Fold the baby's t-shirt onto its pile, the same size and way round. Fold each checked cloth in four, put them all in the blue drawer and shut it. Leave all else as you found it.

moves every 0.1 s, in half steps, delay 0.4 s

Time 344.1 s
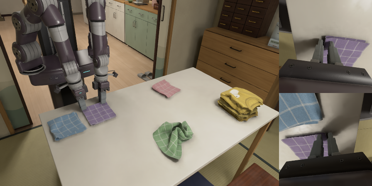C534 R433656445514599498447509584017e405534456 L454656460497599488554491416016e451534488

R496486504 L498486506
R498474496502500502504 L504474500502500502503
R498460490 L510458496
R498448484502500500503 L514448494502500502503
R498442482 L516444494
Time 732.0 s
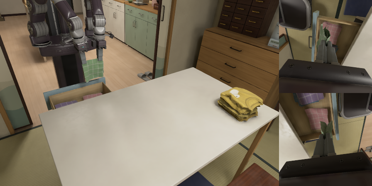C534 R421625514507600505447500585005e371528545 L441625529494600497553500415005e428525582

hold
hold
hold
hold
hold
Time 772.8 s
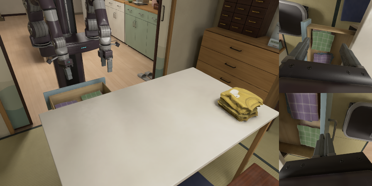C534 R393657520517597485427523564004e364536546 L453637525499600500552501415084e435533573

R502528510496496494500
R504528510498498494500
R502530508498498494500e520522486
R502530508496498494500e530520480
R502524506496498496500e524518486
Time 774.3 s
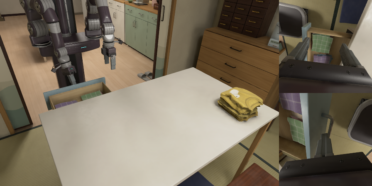C534 R396674526530593478425537555000e364553550 L457635527500600500552500415084e436531574

R514498478498504498500
R516498476498504496500
R522498466496504494500
R522498464496504494500
R522498464494504494500
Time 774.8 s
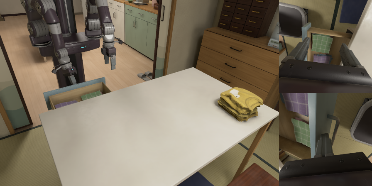C534 R398674523531592476427539556000e366554548 L457635527500600500552500415084e436531574

R522498466
R522498466494504496500
R522498466494504494500
R522498466
R522498464496502494500
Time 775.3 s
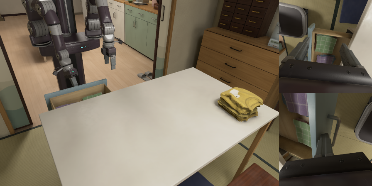C534 R402674517533591474430542558000e367555545 L457635527500600500552500415084e436531574

R520498464494504494500
R520498466494504494500
R520498466
R520498464496504496500
R520498464494504494500
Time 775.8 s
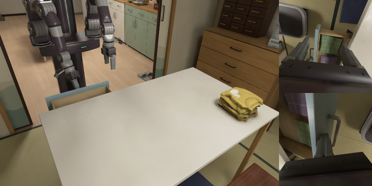C534 R407674509535589471432545558000e369558542 L457635527500600500552500415084e436531574

R520498466
R520496464494502496500
R520496464494502494500
R520496464494504494500
R520496464494504496500
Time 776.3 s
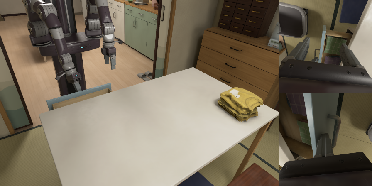C534 R412674502536587468436549559000e370560539 L457635527500600500552500415084e436531574

R520496464494502496500
R520496464494502494500
R520496466
R520496464494502494500
R520496464494504494500
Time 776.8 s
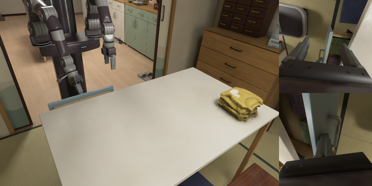C534 R417674495538585465438552559000e372563537 L457635527500600500552500415084e436531574

R520496464494504496500
R518496464494502496500
R518496466494502494500
R518496466
R520496464
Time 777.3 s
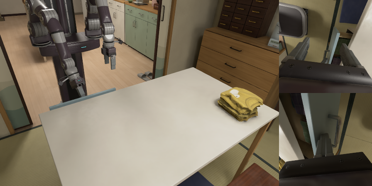C534 R422674487540583462441556558000e374566534 L457635527500600500552500415084e436531574

R518496466498502498500
R516496470
R514496472
R512496474498502498500
R510496476
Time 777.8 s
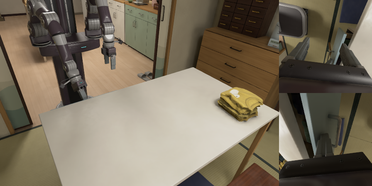C534 R426674480541582460442558558000e376569531 L457635527500600500552500415084e436531574

R508496480
R506496482
R506496484
hold
hold
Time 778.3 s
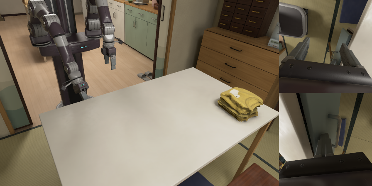C534 R430674475541582459443557559000e377571528 L457635527500600500552500415084e436531574

hold
R502496488
R504496488
R504496486
R504496486
R504496486496502498500
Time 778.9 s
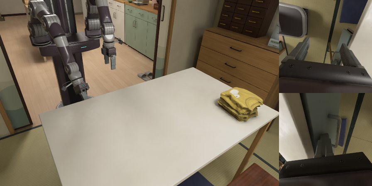C534 R431674474541582459443558559000e378572528 L457635527500600500552500415084e436531574

R504496486
R504496486
R504496486
hold
hold
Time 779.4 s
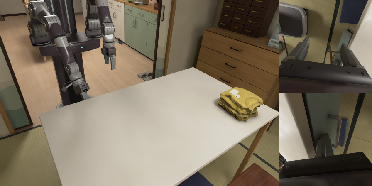C534 R431674473541581459443558559000e378573527 L457635527500600500552500415084e436531574

hold
R504496488
R504496486
hold
R506496484
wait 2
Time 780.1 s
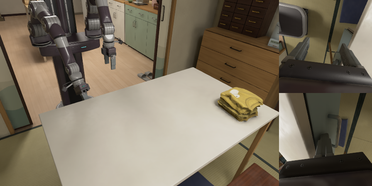C534 R432674472541581459444558559000e378573527 L457635527500600500552500415084e436531574

R500494488498500498500
R494490496
R484484508
R472478520498500500500
R468476530500500502500
R470476530502500502510
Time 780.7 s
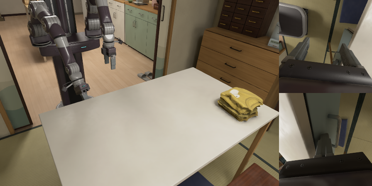C534 R432674472540582459443558559000e378573527 L457635527500600500552500415084e436531574

R472474526502502502508
R472468524502502502513
R472460524502500502500
R472452522504500504518
R472448520504502504500
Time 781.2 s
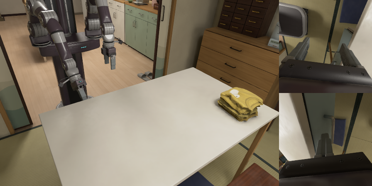C534 R425668478540582459443557559009e373564532 L457635527500600500552500415084e436531574

R472444518504502504515
R472444518
R474442516502502502513
R474438514504504502500e484438512 Le500502500
R474434512504504502514e490428506 Le500504500
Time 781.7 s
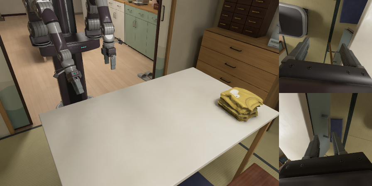C534 R418658483538583460443555561036e368554537 L457635527500600500552500415084e436531574

R474430510504502504500e490424504 Le500504500
R474430510502504504512
R478444508502504502500
R484458506 L500498502498500500500
R490468504
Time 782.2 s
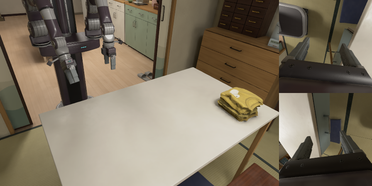C534 R411641487535585461444553564078e362537541 L457635527500600500552500415084e436531574

R490470502502502500505
R488472504502502502500
R490474504 L498498502
R494480504500500500500
hold
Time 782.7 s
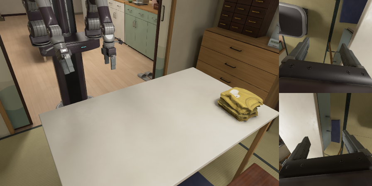C534 R406628488533586461444551565090e357526545 L457635527500600500552500415084e436532574

hold
hold
hold
hold
hold
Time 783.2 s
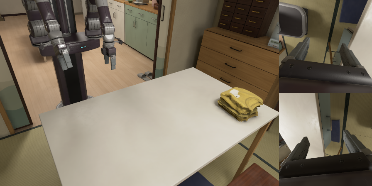C534 R404622489532587462444550566094e354523548 L457635527500600500552500415084e436532574

hold
hold
hold
hold
hold
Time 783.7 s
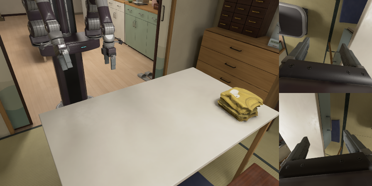C534 R404623489532587462444550566094e355523548 L457635527500600500552500415084e436532574

hold
hold
hold
hold
hold
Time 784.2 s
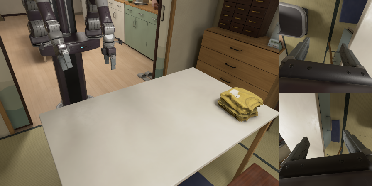C534 R404623489532587462444550566094e355523548 L457635527500600500552500415084e436532574

done
